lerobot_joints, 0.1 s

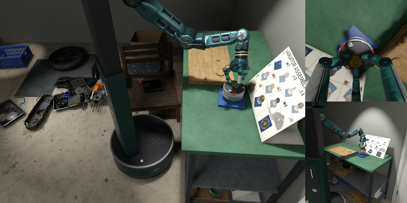R joints 41 45 61 -39 -95 -109, 445 -406 129, 0 0 -100, 49 87 0, 32, tips 0 -24 151, 21 12 152, -22 12 152. Torso joints 763. Base. Camera -290 -1075 964, 25 65 -72, 91 -42 -6
{"j1.pos": 40.7, "j2.pos": 45.1, "j3.pos": 60.9, "j4.pos": -39.3, "j5.pos": -95.2, "j6.pos": -108.7, "grip.pos": 22, "thumb_x.pos": 0.0, "thumb_y.pos": -23.9, "thumb_z.pos": 151.3, "index_x.pos": 21.0, "index_y.pos": 12.1, "index_z.pos": 151.7, "middle_x.pos": -21.6, "middle_y.pos": 12.5, "middle_z.pos": 151.7, "t1.pos": 763.3, "forward.pos": 0.0, "left.pos": 0.0, "turn_left.pos": 0.0}

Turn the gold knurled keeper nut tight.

{"j1.pos": 40.7, "j2.pos": 45.5, "j3.pos": 62.8, "j4.pos": -39.5, "j5.pos": -97.0, "j6.pos": -110.2, "grip.pos": 26, "thumb_x.pos": 0.0, "thumb_y.pos": -29.9, "thumb_z.pos": 151.3, "index_x.pos": 26.0, "index_y.pos": 15.1, "index_z.pos": 151.7, "middle_x.pos": -26.6, "middle_y.pos": 15.5, "middle_z.pos": 151.7, "t1.pos": 763.3, "forward.pos": 0.0, "left.pos": 0.0, "turn_left.pos": 0.0}
